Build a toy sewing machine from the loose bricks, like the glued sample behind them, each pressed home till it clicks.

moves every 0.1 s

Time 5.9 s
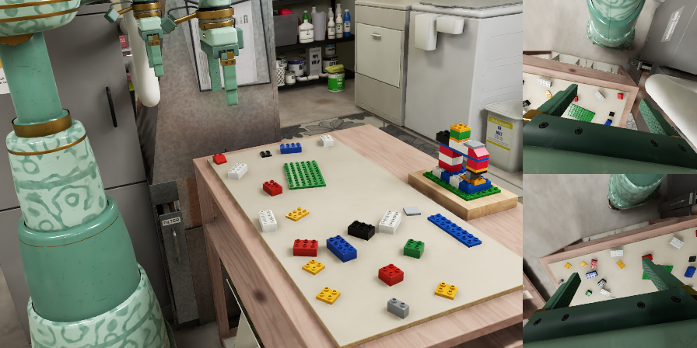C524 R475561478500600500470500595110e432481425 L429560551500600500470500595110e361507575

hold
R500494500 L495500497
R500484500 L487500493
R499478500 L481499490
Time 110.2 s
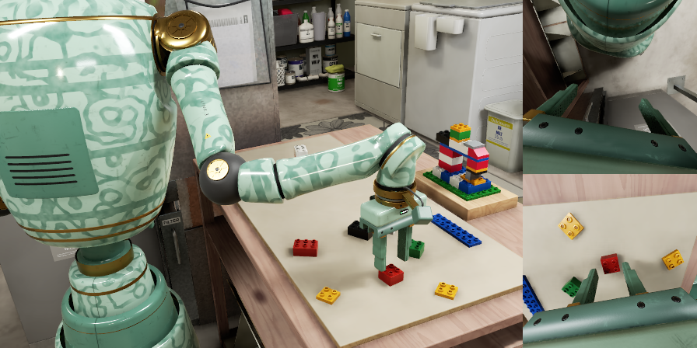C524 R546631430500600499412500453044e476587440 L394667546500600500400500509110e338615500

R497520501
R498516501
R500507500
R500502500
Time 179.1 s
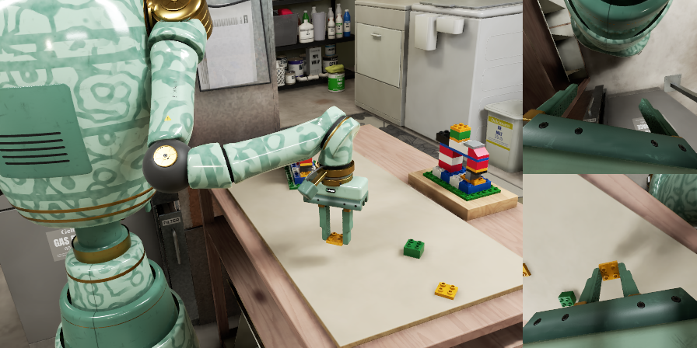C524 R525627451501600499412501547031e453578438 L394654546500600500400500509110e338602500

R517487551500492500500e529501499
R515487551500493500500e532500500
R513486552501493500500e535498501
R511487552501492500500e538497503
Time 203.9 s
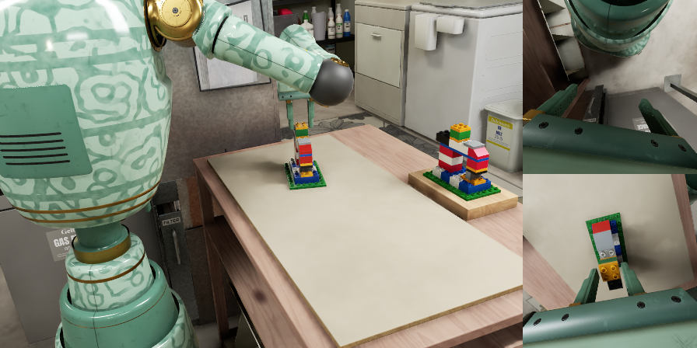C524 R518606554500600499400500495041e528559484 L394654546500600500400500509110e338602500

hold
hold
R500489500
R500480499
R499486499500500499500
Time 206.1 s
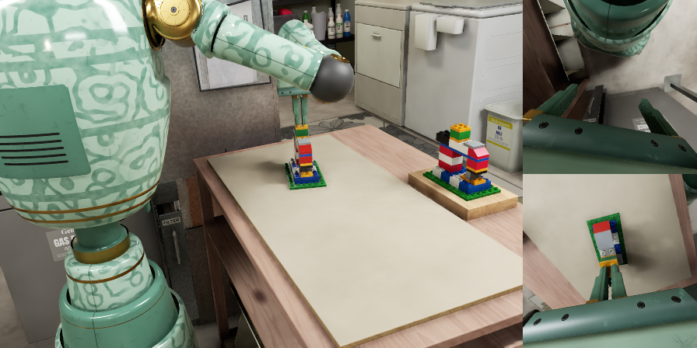C524 R518603554501600499400501496007e528557483 L394654546500600500400500509110e338602500

R500496500
R500487500
R500481499
R499487499
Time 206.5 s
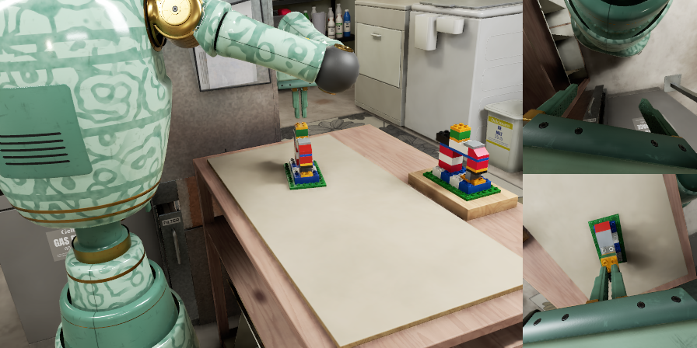C524 R518598554501600499400501496007e530552484 L394654546500600500400500509110e338602500

hold
hold
hold
R500488496500499500540e501496498
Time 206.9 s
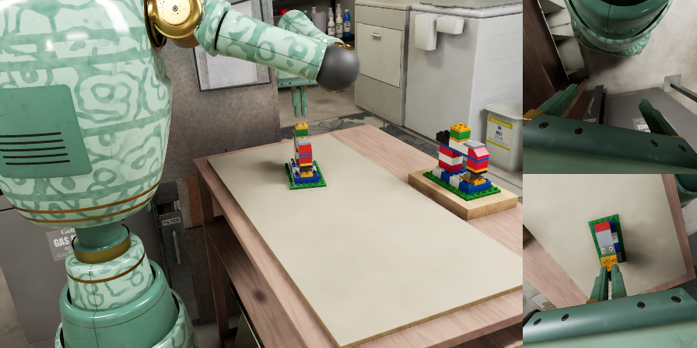C524 R518597554500600499400500496010e531552484 L394654546500600500400500509110e338602500

R499478491500499500540e502492494
R499481481500500500540e498496485
R499487472500500500540e492505475
R499492466500500500540e487510471
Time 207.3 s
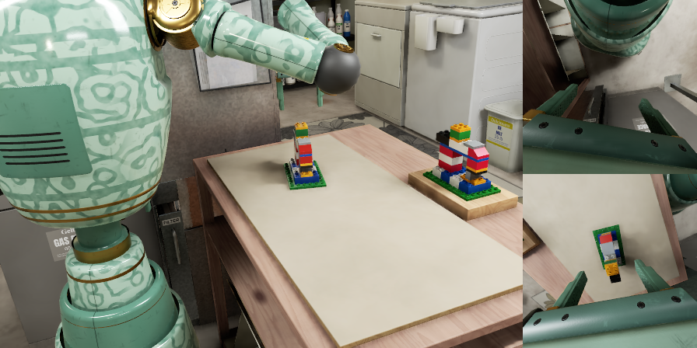C524 R518589544501600500400501495096e530551477 L394654546500600500400500509110e338602500

R499494465499500500524e486509469
R499495465
R499495466
R499496469e486496470
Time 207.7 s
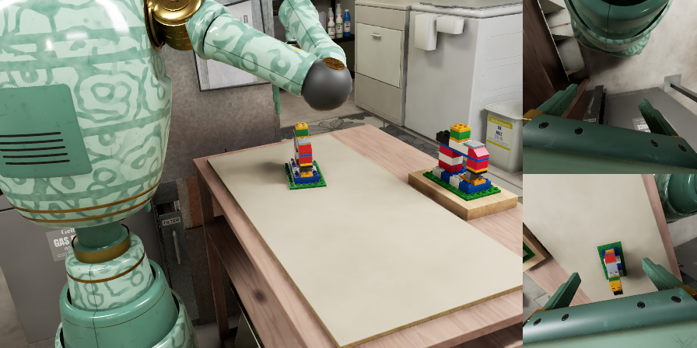C524 R518587529501600500400501495110e523554463 L394654546500600500400500509110e338601500

R499497475e488495475
R499498486
R499500495
hold
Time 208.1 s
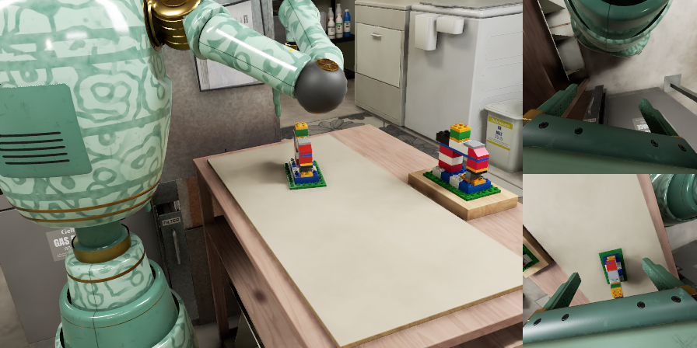C524 R518586524501600499400501496110e519553456 L394654546500600500400500509110e338601500

R500500500
hold
hold
hold
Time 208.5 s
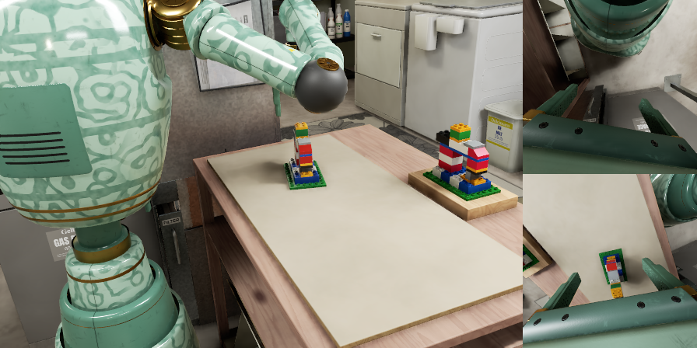C524 R518586524501600499400500496110e520553456 L394654546500600500400500509110e338601500

hold
hold
hold
hold
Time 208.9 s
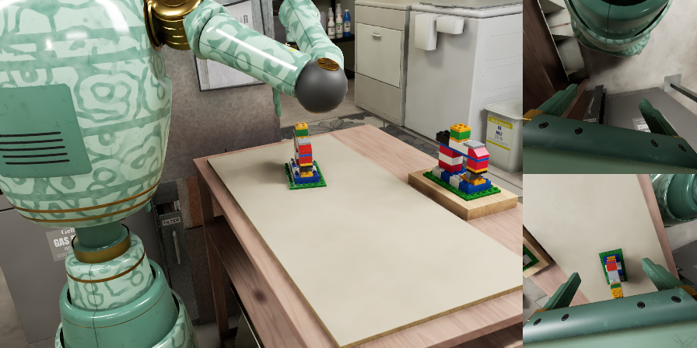C524 R518586524501600499400500496110e520553456 L394654546500600500400500509110e338601500

done
